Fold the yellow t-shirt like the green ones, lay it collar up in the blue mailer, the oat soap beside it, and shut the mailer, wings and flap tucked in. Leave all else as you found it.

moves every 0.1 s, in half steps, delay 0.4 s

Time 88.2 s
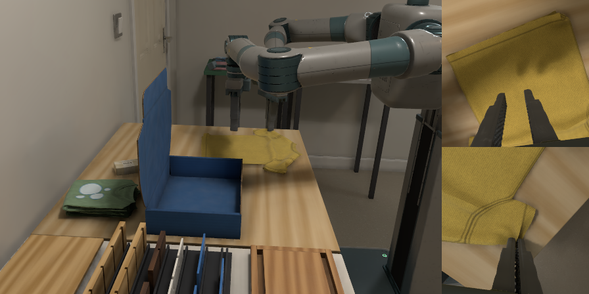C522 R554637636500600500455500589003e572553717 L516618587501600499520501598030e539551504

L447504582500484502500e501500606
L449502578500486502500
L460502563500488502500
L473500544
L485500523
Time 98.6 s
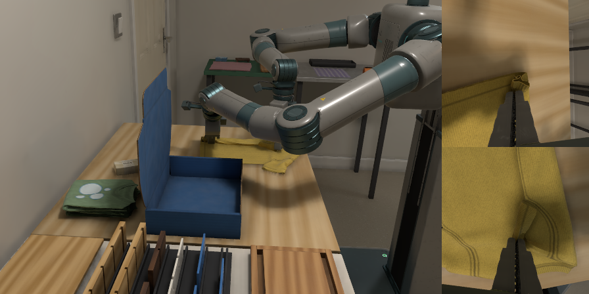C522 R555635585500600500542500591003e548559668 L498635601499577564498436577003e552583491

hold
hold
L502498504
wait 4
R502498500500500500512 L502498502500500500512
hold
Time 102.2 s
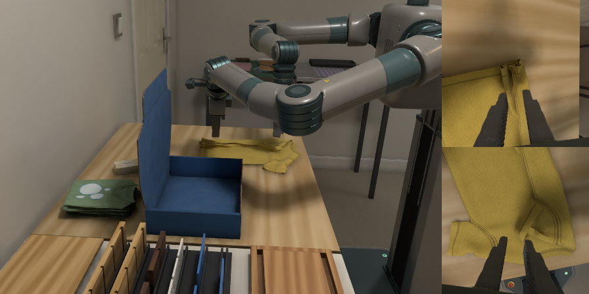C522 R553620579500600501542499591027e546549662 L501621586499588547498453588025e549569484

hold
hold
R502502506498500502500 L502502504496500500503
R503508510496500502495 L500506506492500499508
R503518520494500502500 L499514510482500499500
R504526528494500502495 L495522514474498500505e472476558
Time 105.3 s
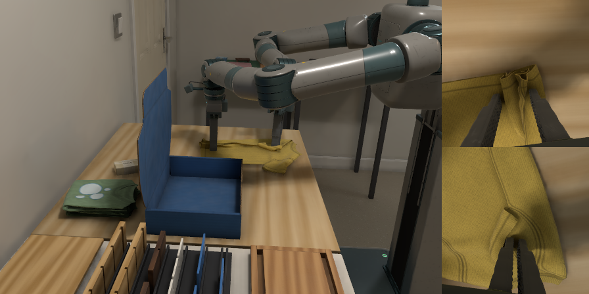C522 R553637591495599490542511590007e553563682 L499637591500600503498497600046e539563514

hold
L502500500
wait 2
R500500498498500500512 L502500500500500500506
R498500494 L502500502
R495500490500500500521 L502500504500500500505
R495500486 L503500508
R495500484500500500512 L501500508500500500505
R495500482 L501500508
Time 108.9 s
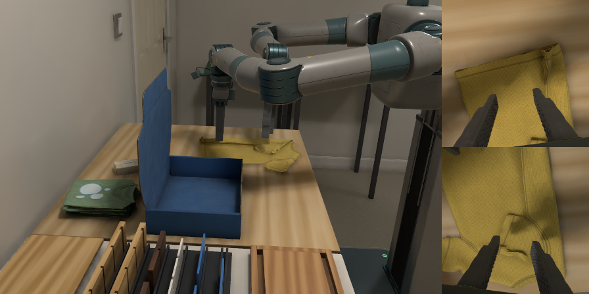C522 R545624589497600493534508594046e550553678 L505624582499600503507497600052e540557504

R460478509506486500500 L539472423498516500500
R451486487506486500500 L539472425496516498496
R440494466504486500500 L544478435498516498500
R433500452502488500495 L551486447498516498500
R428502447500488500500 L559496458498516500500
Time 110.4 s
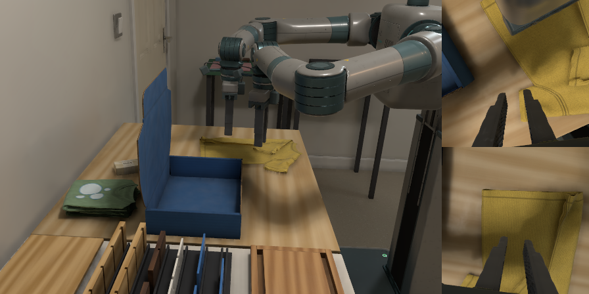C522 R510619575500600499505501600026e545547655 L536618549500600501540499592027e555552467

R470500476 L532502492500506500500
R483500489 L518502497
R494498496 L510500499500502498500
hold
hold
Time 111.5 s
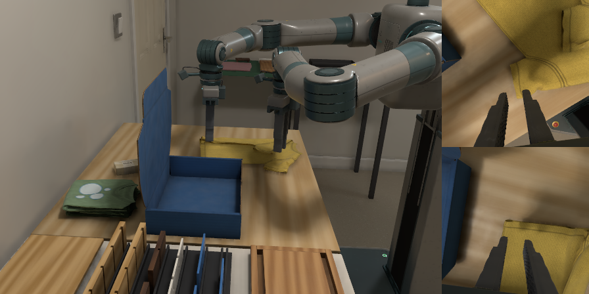C522 R496619564500600499498501600026e545547634 L549620545501600500549500587024e559554461

R509554487 L511556513500490500500
R507556491 L509558509e503534508
R504554496 L504556506e504528504
R502544500 L504544504
R502534502 L504532504
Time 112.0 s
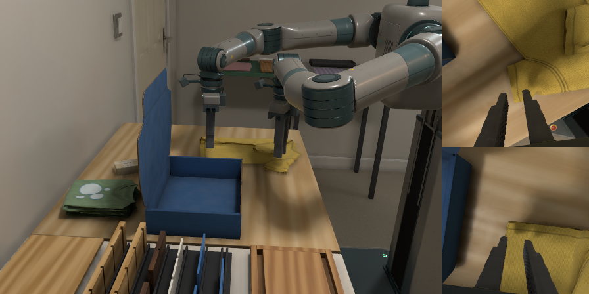C522 R497625562500600499498501600026e545550632 L550626547500600500546500589024e559558463

hold
L502506502
hold
hold
hold
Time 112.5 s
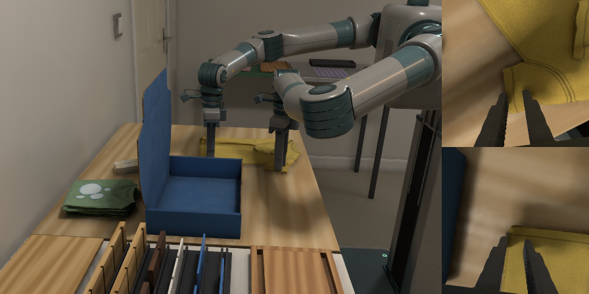C522 R497636560500600499498501600026e546556630 L551636548501600500543499590024e559564464

hold
R502500502 L502500502
R502502502
R502504502 L502502502
R502504500
R502504500500500500497
R502504502500500500508
R502506502 L502502502
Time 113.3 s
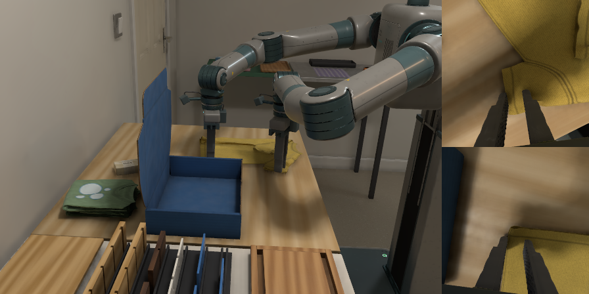C522 R497637560500600499498501600026e547557629 L551637548501600500543499590024e559565464

R502506502
hold
hold
R502506502500500500494 L500502500500500500494
R502504504
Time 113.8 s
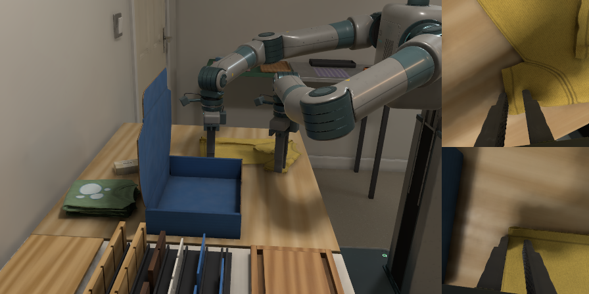C522 R497638560500600500498500600024e547557629 L551638548501600500543499590024e559565464

R502504506498500500490 L502502502500500500490
R503504508
R503504510500500500490 L502502504498500502497
R503502510500500500500
R503502508500500500493 L502502504498500500495
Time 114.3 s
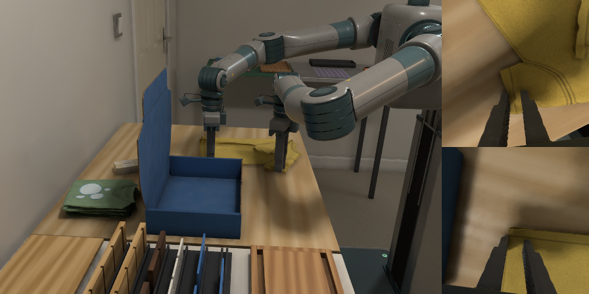C522 R497638560500600500498500600024e547557628 L551638548501600501543499590018e560565464

R503504510500500500493 L502502504500500500495
R503504510500500500495
hold
hold
L504502502500500500490
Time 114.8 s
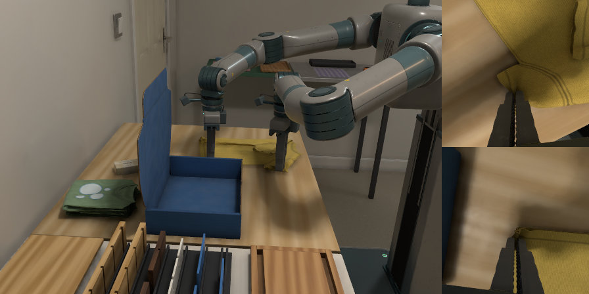C522 R497638561500600500498500600005e547557630 L551638548500600500543500590004e559565464

hold
hold
R502502506498500500500 L502500504500498500500
R502500506 L503496508500496500500
R501498508496500500500 L503488514500494500500
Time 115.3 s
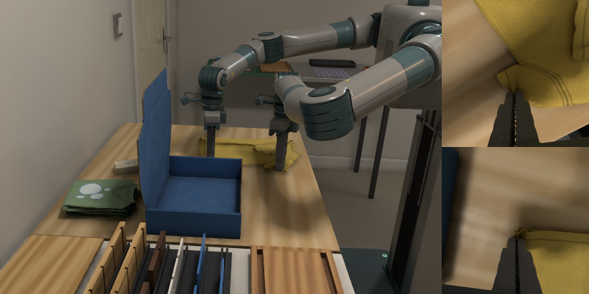C522 R497638562500600499498501600002e546557631 L551638548500600500543500590003e559565464

R501494510494500500500 L503478520500490500500
R501490514492500501500 L504470526498488500500
R503486514490500501500 L504464530498484500500
R503484514488500499500 L504462534498484500500
R503484514488500499500 L504460534500482500500
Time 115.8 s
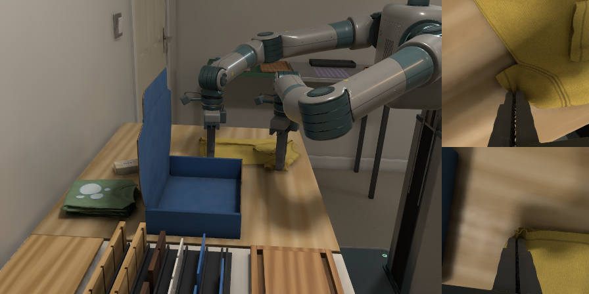C522 R497638562500600498498502600002e546557632 L551637550500600501541499591003e559565465

R503484514488500499500 L504462532500482500500
R503484514488500499500 L504462530500484500500
L503472522500488500500
hold
L502494506
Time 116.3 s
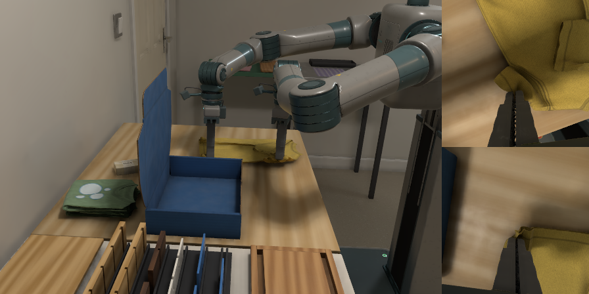C522 R497636565500600491498509600002e546557640 L551630555500600500531500595003e554563471

hold
hold
hold
hold
hold
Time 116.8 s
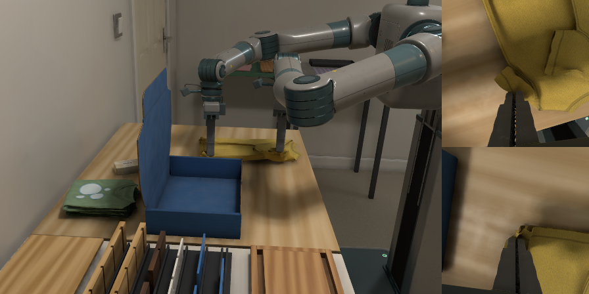C522 R497634566500599487498513599002e546558645 L552626559500600500525500597003e552561474

R502498504
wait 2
R502500500502500502500
R504502496506500502500
R503506490512500501500
R503510486516500501500
R501514486520500501500
R503512484520500501500
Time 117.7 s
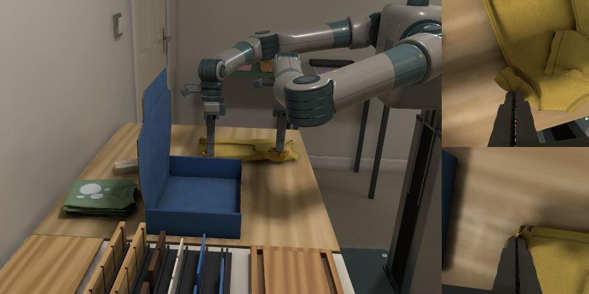C522 R497634566500599487498513599002e546558645 L552626559500600500525500597003e552561474

R503510488516500501500
R503506492512500501518
R502500496
R502494496504500500523
R502490496
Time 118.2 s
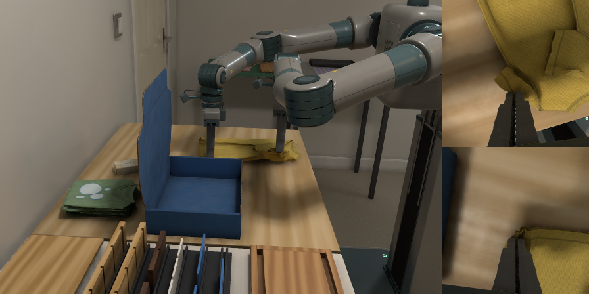C522 R497637563500600499498501600002e546557634 L552626559500600500525500597003e552561474

R504486494
R504488494
R504490496
hold
hold
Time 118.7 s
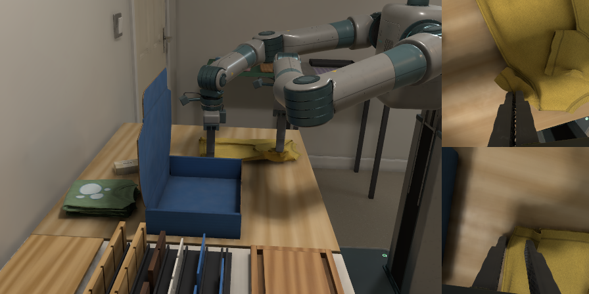C522 R497637562500600504498496600030e547556628 L552626559500600500525500597003e552561475

hold
R504498498
R504500494
R505502492
R504506494
R504508498
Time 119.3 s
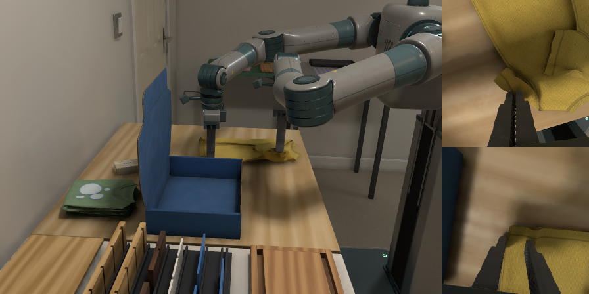C522 R497636561500600504498496600030e547555627 L552626559500600500525500597003e552561475

R502510500
hold
hold
R504500502
hold
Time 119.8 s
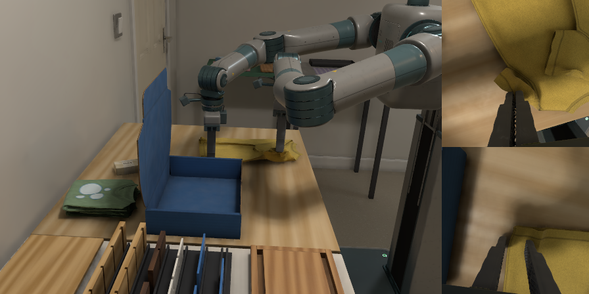C522 R498637559500600504498496600030e547556625 L552626559500600500525500597003e552561475

hold
hold
hold
R502502502
R502504502
R502506502
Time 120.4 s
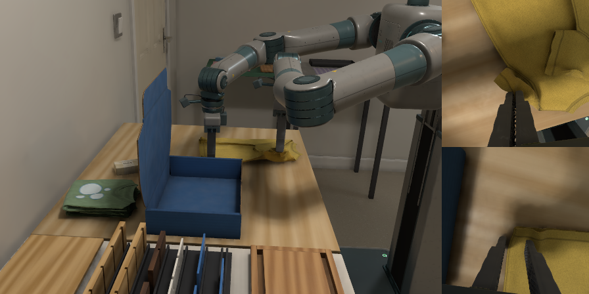C522 R498638559500600504498496600030e547557625 L552626559500600500525500597003e552561475

R502506502
hold
hold
R502504502
hold
hold
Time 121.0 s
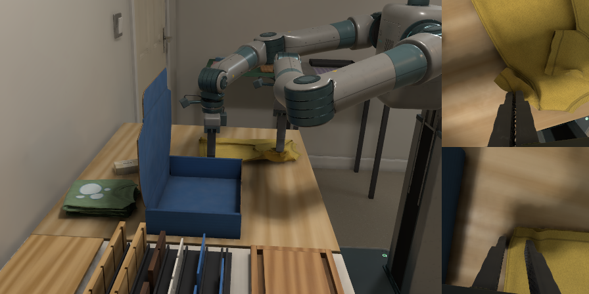C522 R498638559500600504498496600030e547557624 L552626559500600500525500597003e552561475

R502504504498500502496
hold
R502504506500500500496
R502504506500500500500
R502502506500500500497
R503502508
R503504508498500500496
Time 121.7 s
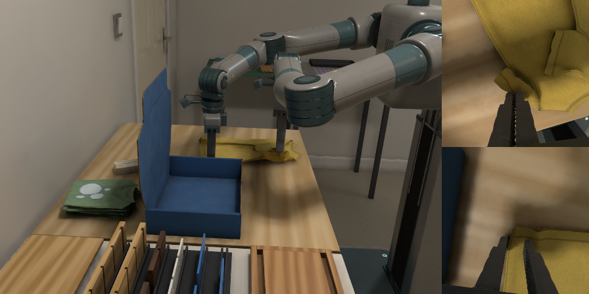C522 R498638559500600504498496600026e547557625 L552626559500600500525500597003e552561475

hold
R503502508500500500497
hold
R503504508500500500497
R503504510
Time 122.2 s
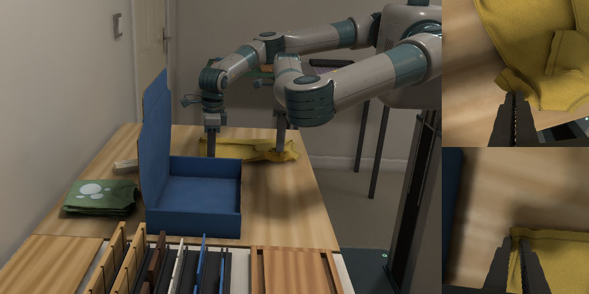C522 R498638560500600504498496600016e547557626 L552626559500600500525500597003e552561475

R503502510500500500495
R503502510500500500495
hold
hold
hold
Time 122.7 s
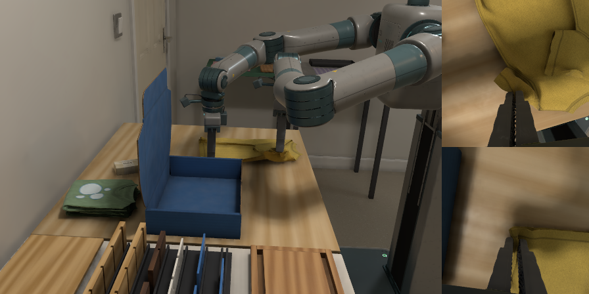C522 R498638561500600504498496600009e547557627 L552626559500600500525500597003e552561475

R502504504
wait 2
R502502506498500500500
R503500508 L502496504
R503496510494500498500 L502494506500498500500
R503492514490500499500 L501490510
R501488516486500499500 L501488510500496500500
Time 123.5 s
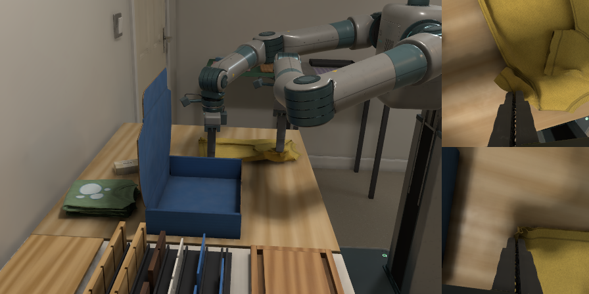C522 R498638561500600503498497600003e547557628 L552626559500600500525500597003e552561475

R501482518482500499500 L501486514
R501480516482500499500 L503484516500494500500
R503480518482500499500 L503480522500490500500
R503480516482500499500 L502478526500486500500
R501482518480500499500 L502476530500484500500
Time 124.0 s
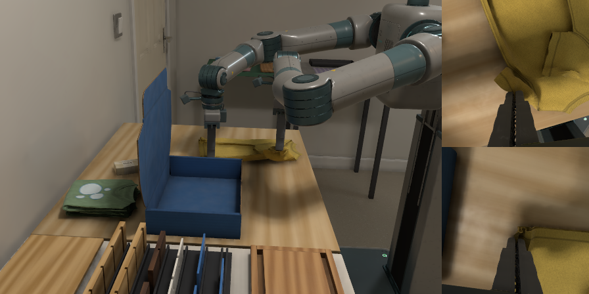C522 R498637563500600498498502600003e546557633 L551625560500600500524500597003e551561475

R501484518480500499500 L500476532500482500500
R501486518478500499500 L502474534500482500500
R503486520480500499500 L502474534500480500500
R503486520480500499500 L502474534500482502500
R503486520480500499500 L500474534500482502500
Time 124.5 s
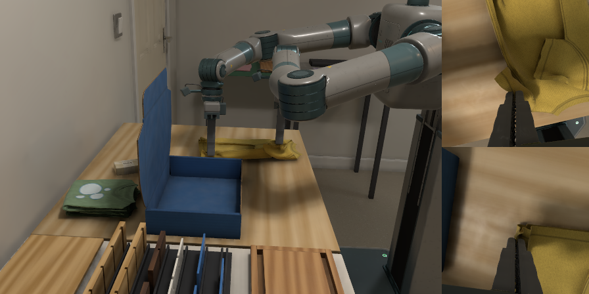C522 R498634566501599485498515599003e545558645 L551621564500600500516500599003e549559479

R501488518478500499500 L502476534500482500500
R501492518480500499500 L502486534500480500500
R501494516482500499500 L502498534500480500500
R503498516484500499500 L500510536500480500500
R501500514484500499500 L500518536500480500500
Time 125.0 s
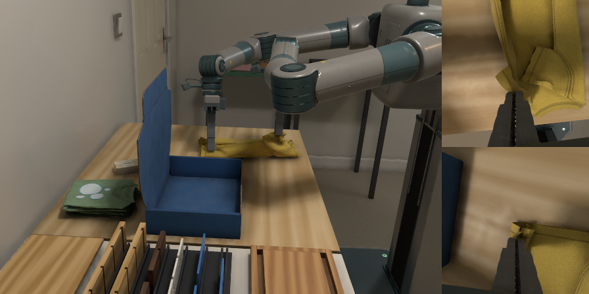C522 R498631570501596471498529596003e547560657 L551616571500600500503500600003e545557486

R503500514484500499500 L500522536500480500500
R501500514484500501500 L502522536500480500500
R503502512484500501500 L502522536500478502500
R503502514484500501500 L502522536500478502500
R503502512484500499500 L502522536500480500500e494514534
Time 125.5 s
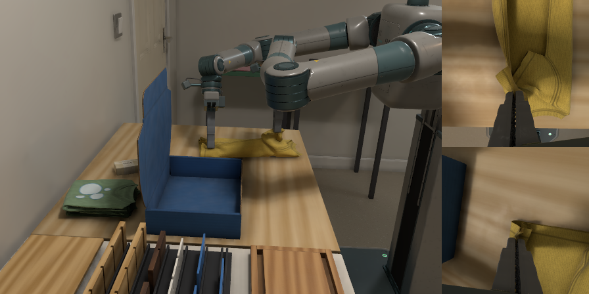C522 R497631573502591459498541591003e549564667 L551617578500600500489500599003e543558494

R503502512486500499500 L502524534500480500500
R501504512488500499500 L500526532500482500500
R501504510490500501500 L500528530500482502500
R503504510492500501500 L500528530502482502500
R503504510492500501500 L502528532502482502500
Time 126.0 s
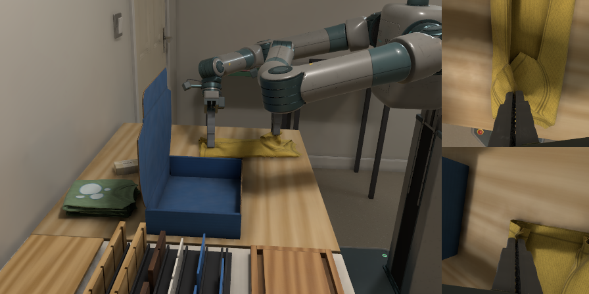C522 R497632576501586449498551586003e552569674 L551622585500600500475500597003e541562501

R503504510492500501500 L502530530500482500500
R501504510492500501500 L502528530500482500500
R503504510492500501500 L500526528500484500500
R503504510 L502524526500486500500
R502502506496500500500 L503518520500490500500
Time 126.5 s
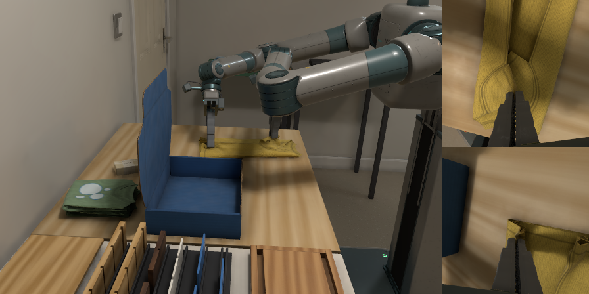C522 R497633578502583444498556583003e554573678 L551628591500600500463500593003e541566507

R502500504496500500500 L503512514500492500500
hold
R502498500
hold
hold
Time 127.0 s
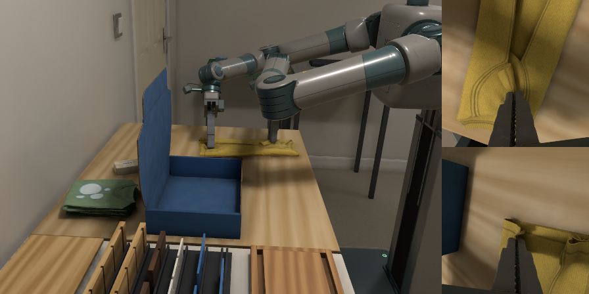C522 R497634580501580440498560580003e556575680 L551633597500600499454501589003e541570513

hold
hold
R502498496 L502498498
hold
hold
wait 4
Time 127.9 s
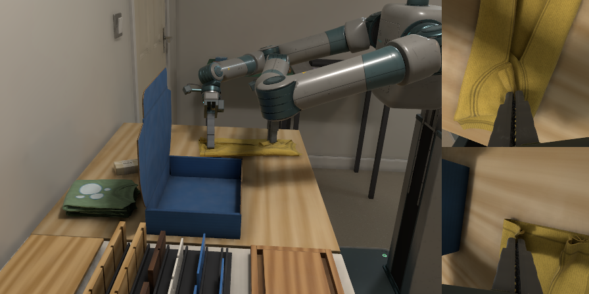C522 R497634580501579439498561579003e556576681 L551634597500600499453501588003e541571514

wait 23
R502498500500500500512 L502498500500500500512
hold
hold
hold
hold
R502496500 L500498500
R502494502500500500505 L500498502500500502507
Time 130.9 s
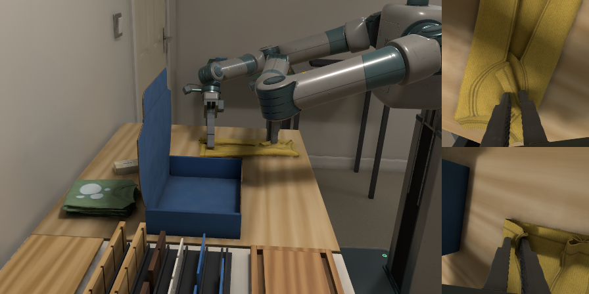C522 R497634580501580439498561579015e556576680 L551634597500600499453501588015e541571514

R502494504 L500498504
R502492504500500500505 L500498506500500500506
R502492506 L499498508
R503492508 L497498510
R501494512 L495498512
R501494514 L493496516
R501492516 L491496519
